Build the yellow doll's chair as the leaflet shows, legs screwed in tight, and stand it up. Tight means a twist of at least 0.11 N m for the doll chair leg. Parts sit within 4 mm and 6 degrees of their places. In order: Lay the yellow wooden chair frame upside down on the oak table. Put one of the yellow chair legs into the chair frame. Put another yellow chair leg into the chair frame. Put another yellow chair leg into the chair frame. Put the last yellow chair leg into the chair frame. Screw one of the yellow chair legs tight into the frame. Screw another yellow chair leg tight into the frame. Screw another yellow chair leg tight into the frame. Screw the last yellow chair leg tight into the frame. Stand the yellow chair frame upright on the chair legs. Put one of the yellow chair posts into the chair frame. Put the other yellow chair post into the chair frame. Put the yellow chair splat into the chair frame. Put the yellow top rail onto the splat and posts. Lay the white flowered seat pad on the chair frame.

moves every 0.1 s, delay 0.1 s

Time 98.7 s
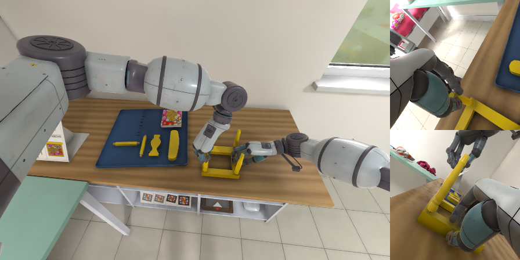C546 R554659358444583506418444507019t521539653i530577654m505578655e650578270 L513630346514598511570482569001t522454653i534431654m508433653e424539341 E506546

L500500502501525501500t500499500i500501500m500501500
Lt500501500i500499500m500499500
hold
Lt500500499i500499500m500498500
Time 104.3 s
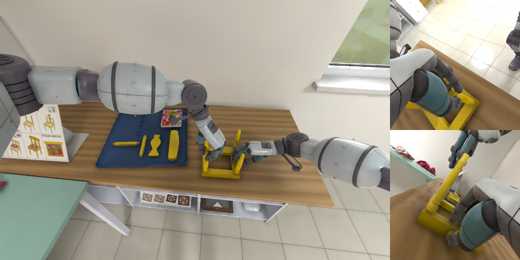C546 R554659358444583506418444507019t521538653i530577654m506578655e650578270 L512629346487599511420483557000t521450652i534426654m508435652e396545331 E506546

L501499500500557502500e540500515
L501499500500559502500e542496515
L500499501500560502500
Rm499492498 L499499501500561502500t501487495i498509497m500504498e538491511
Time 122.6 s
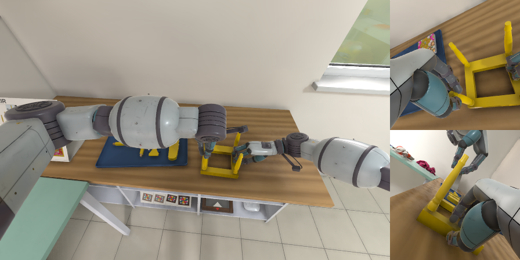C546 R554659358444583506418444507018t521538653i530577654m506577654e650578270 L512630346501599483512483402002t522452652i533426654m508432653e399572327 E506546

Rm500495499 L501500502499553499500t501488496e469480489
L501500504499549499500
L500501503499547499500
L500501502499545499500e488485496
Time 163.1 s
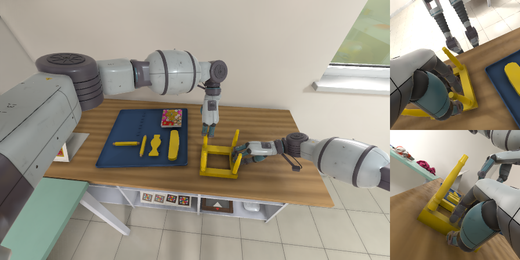C546 R554659358444583506418444507018t521538653i530577654m506577655e650578270 L513630380495598518480482596016t521460654i534424655m509423655e425549340 E506546

L501500501501442498500e458497489
L501500501501446498500
L501500502501449498500e465488489
L500501501501454498500
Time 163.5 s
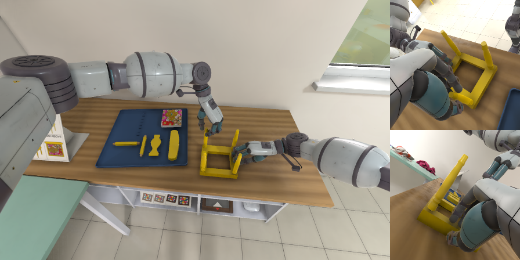C546 R554659358444583506418444507018t521538653i530577654m506577654e650578270 L513630380483598509416481550016t521460654i534424655m509424655e410548336 E506546

L500500500501459498500e476479492
L499500498501462498500e482473494
L499500499501463498500
L500501500501465498500e492479496
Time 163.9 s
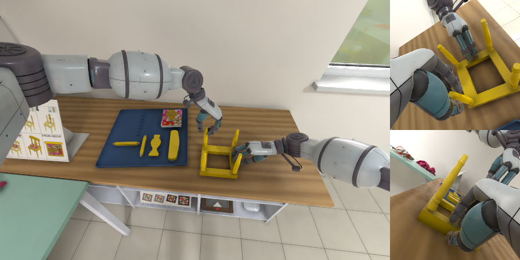C546 R554659358444583506418444507018t521538653i530577654m506577654e650578270 L513630379481598498402481491016t521460654i534424655m509424655e401539333 E506546

L500501501501466499500e494488497
L501500502501466499500e493509497
L502501501501463500500e490535496
L502500501501460500500i499500500e493550495
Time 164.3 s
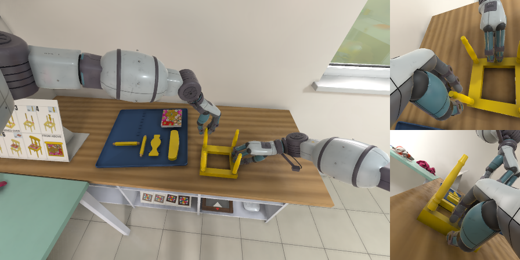C546 R554659358444583506418444507018t521538653i530577654m506577655e650578270 L513630379485598490418482445016t521460654i534424655m509424655e398535332 E506546

Rm500492497 L502500501501458500500t500498500i499502500m500502500e499555495
L502500501502454500500t500494500i500506500m500506500
L501501501502451500500
L502499500502448501500t500494500i500501500m500506500
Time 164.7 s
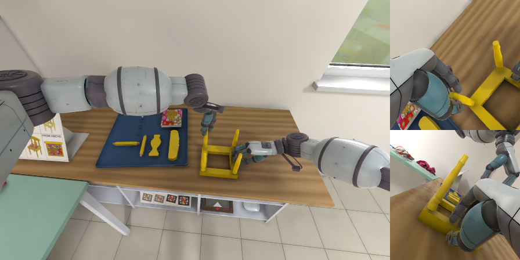C546 R554659358444583506418444507018t521538653i530577654m506577654e650578270 L513630378494598483464482408012t521458654i533425655m509426655e398554330 E506546

L501501500501445501500t500499499m500506499e534515510
Rm500492498 L501500500501442501500t501494498i499505499m499503498
L501501499500440501500t502488496i499508498m499506497e542517510
L502501499500451502500t503482494i499510497m499505497
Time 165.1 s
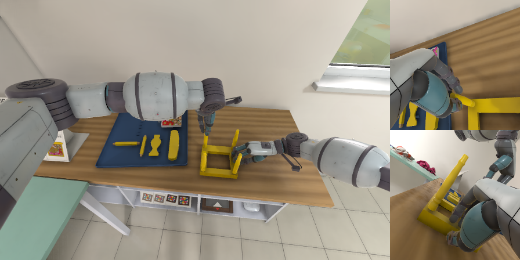C546 R554659358444583506418444507018t521538653i530577654m506577654e650578270 L513630379509598484540482410006t520456653i534427655m509431655e409562334 E506546

L502501500500475502500e522501506
Rm501492498 L502501501500504502500i498510497m500505498e502488503
Rm501492498 L501501502500533501500t505485495i497510496
L501501502499551501500e468481495
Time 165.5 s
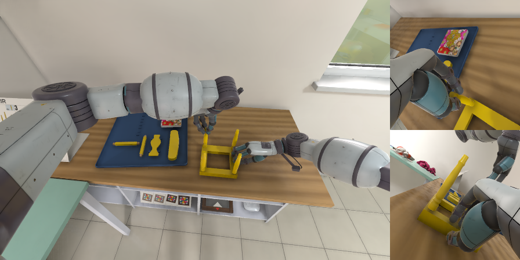C546 R554659358444583506418444507018t521538653i530577654m505577654e650578270 L514630378513598489572483432001t519452652i535429655m508433653e417563336 E506546

L501501501499558500500
L501501501499558500500e463485489
L501501500499555499500
L501501500499552499500e473489490
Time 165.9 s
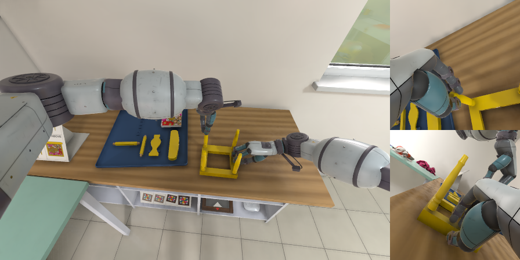C546 R554659358444583506418444507018t521538653i530577654m506577654e650578270 L514630379499599483504483402001t519452652i534428655m509434653e404556333 E506546

Rm501494498 L500501500499549499500
L500502500498546499500e487477497
Rm500494499 L499502500498544499500e496459502
Rm500494499 L499502499498540499500t506486495i497512496m500502499e504453505
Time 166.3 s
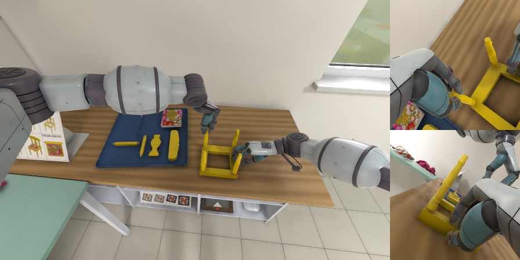C546 R554659358444583506418444507018t521538653i530577654m506577654e650578270 L513630379488598487438482423001t520452652i534428655m509434653e396550331 E506546

L499502499498536499500e506470504
L499502499498535499500
L500502499498536500500
L501502500499536500500e510515504
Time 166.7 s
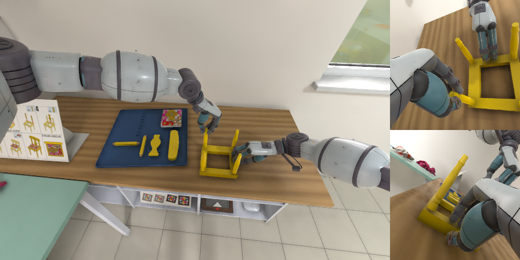C546 R554659358444583506418444507018t521538653i530577654m506578655e650578270 L512630379484599495407483467001t520452652i534428655m509434653e398538332 E506546

L502501501499537500500
L502501501499539501500
L501501501499543501500e525515509
L501501500499547501500
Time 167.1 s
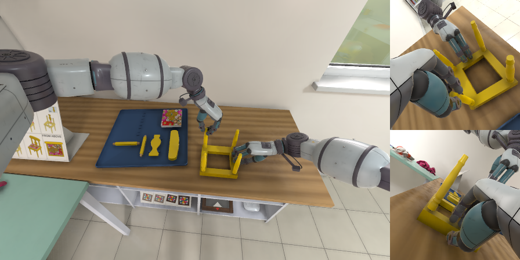C546 R554659358444583506418444507018t521538653i530577654m506577655e650578270 L513630380484599504403483520001t521452652i534428655m509434653e403545334 E506546

L501501500499552501500e536508511
L500501500499555501500
L500501500499558502500e542500511
L499501500500560502500
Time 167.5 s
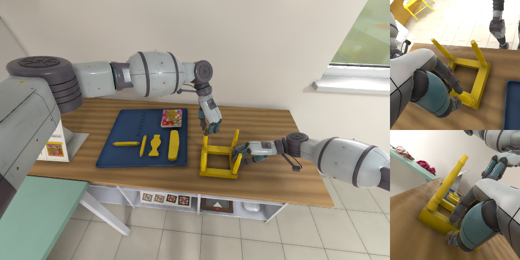C546 R554659358444583506418444507018t521538653i530577654m506577655e650578270 L513630380492599515442483580001t521452652i534428655m509434653e416549338 E506546

L499500501500561502500e539492508
L499500502500561502500i498514495m500501500
L498500502501561503500e527485505
L498501502501560502500t504487496i497513495
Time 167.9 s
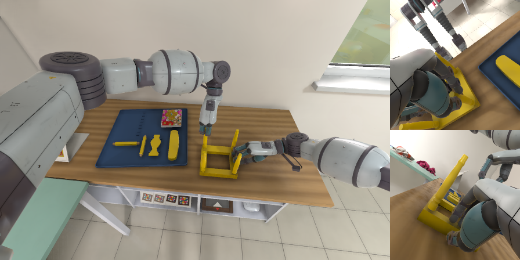C546 R554659358444583506418444507018t521538653i530577654m506578655e650578270 L514630380506598516525483595001t521452652i534428655m509434653e430547341 E506546

L498501502500542502500t502494499i498504499m500500499e510487502
Lt500501500i499498500m500499500
Rm500492497 L498501502501503501500
Li500498500m500498500
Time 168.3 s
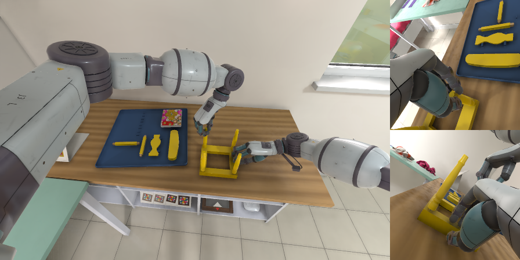C546 R554659358444583506418444507019t521538653i530577654m506578655e650578270 L514630379513598511574483565002t521453653i534428655m508434653e435543342 E506546

Lt500500499i500498500
Lt501501500i500497500m501496501
Lt501505500i500495500m501491501
Lt501506501i500497500m501488502
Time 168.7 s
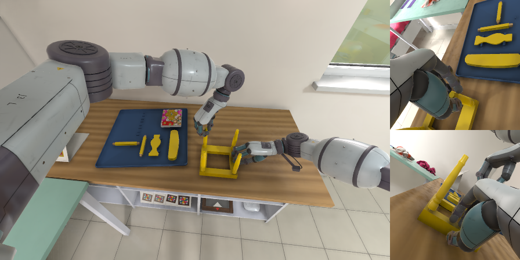C546 R554659358444583506418444507018t521538653i530577654m505578654e650578270 L514630379513598511575483564005t520455652i534425655m508434653e435542342 E506546

Li500499500m501487502
Li500501500m501489503
L501501501500496500500t500501500m500499501
L502501500500476500500t500499500m500503500
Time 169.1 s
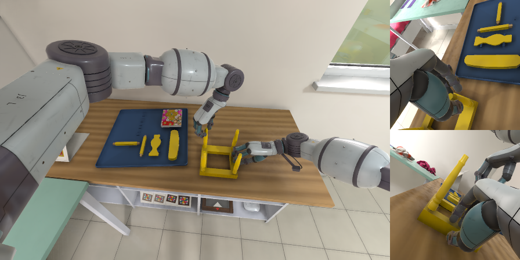C546 R554659358444583506418444507018t521538653i530577654m505577654e650578270 L513630380513598512574483564019t521461653i534423655m509420655e435542342 E506546

Rm501493498 L502501500500454500500m500504499e491512498
L500501501500442499500
Rm501492498 L500501501500439499500t500501500m500501500e475510495
L500501500500438499500t500501500
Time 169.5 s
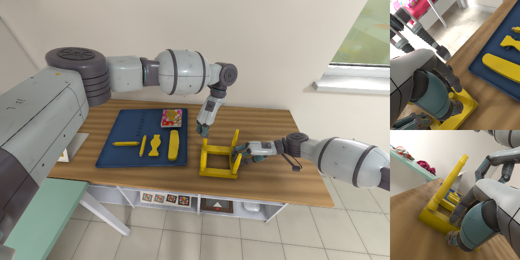C546 R554659358444583506418444507019t521538653i530577654m506578654e650578270 L513630380505598517530482594016t521460653i534423655m509423654e431546341 E506546

L502500500500439499500e463505492
L501502499500440498500e459502491
Rm500492498 L500500500500441498500
L499500500500445498500e458495488
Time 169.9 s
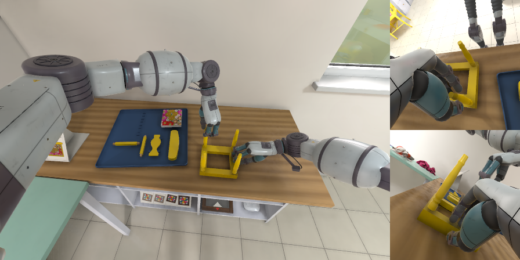C546 R554659358444583506418444507018t521538653i530577654m506578654e650578270 L513630380489598515447481583017t521461653i534423655m509423655e418548339 E506546

L500501500500448498500
L501500501501452498500e469486490
L500500501501458498500e476481492
L500500501501462498500e483474494
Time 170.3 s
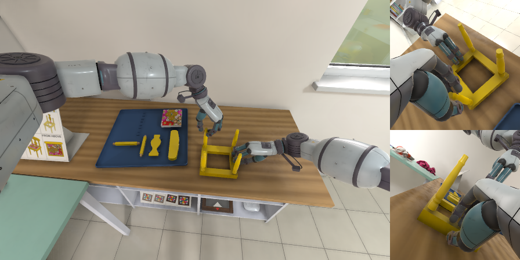C546 R554659358444583506418444507018t521538653i530577654m506577654e650578270 L513630379482598504404481523017t521461653i534423655m509423655e404545334 E506546

L499501500501463499500
L500500501501464499500
L500501501501465499500
L501501501501466499500e493502497
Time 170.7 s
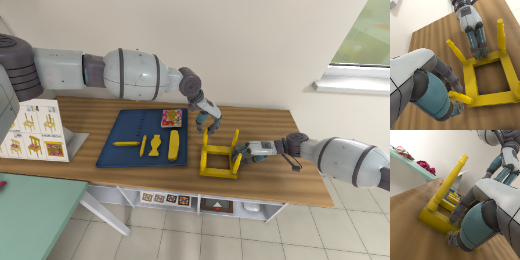C546 R554659358444583506418444507018t521538653i530577654m506578655e650578270 L512630379483598494406482471017t521461653i534423655m509423655e399535333 E506546

L502500501501464499500i499501500e491526496
L502501501501461499500e491546495
L502500501501459500500i500502500m500501500e498555495
L501500501501455500500t500496500i500505500m500505500e506547497
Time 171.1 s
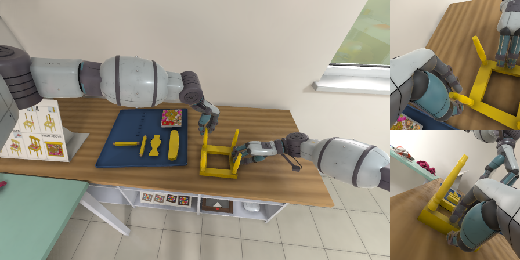C546 R554659358444583506418444507018t521538653i530577654m506578655e650578270 L513630378489598486433482427017t521461653i533424655m509423655e396543331 E506546

L501500501502452500500t500495500i500506500m500506500
L501501501502449501500t500495500i500507500m500506500
L501502500501446501500t500495500i500501499m500503499e532512511
L501501500500443501500t500496500i500500499m500501499
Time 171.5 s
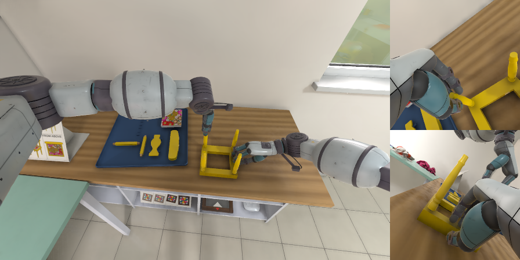C546 R554659358444583506418444507018t521538653i530577654m506577654e650578270 L513630379500598482494483402008t521456653i534429655m509428655e401558332 E506546

L501501499500441502500t501496499i499504499m499504498e542516511
L501501499500445502500t502491496i499509498m499507497e540516509
L501501499500467502500t502485494i498511497m499510496e526505507
L501501500500494502500t502485495e508493504
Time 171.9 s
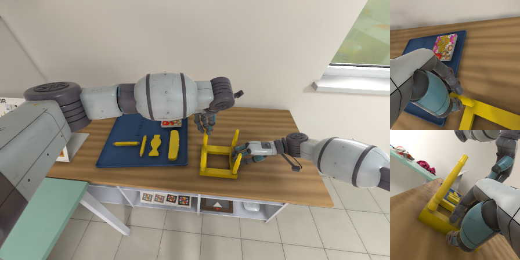C546 R554659358444583506418444507018t521538653i530577654m506577654e650578270 L514630379514598488568482429005t521455653i534431655m509429655e415564335 E506546

L502501501500525501500
L502501501499548501500e472481495
L501502500499558501500t502487496i498508497
L501502500499559500500t502486495e462485490
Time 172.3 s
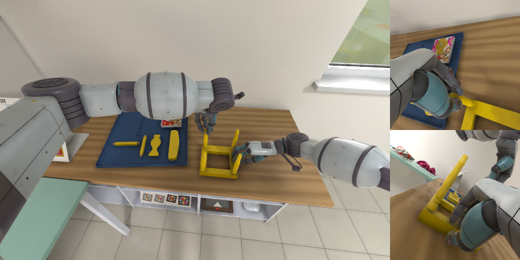C546 R554659358444583506418444507018t521538653i530577654m506577654e650578270 L514630379508599485549483415003t521454653i534432655m509430654e412559335 E506546

L501501500499556499500
L501501499498553499500e472490490
L500501499498549499500i498509497
L499502500498547498500e485482495
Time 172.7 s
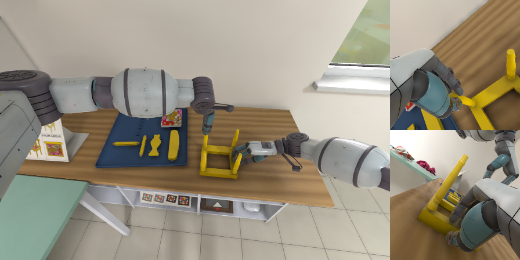C546 R554659358444583506418444507018t521538653i530577654m506577654e650578270 L514630378493598484472483406003t521454653i534432655m509430654e400553332 E506546

L498502500498545498500e493463500
L498502500499541499500e502454504
L498502500499537499500e506464504
L498502500498535500500
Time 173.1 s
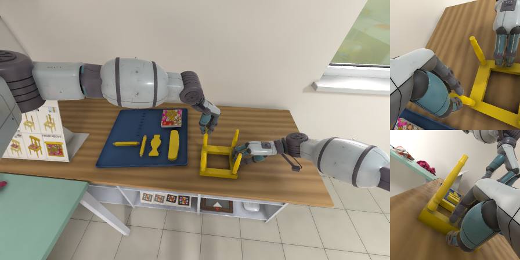C546 R554659358444583506418444507018t521538653i530577654m506577654e650578270 L513630379486599491421483442002t522454652i534432655m509431654e397541332 E506546

L498502500498535500500
L499502500498536500500e507515503
L499502500498537500500
L500502500498538501500
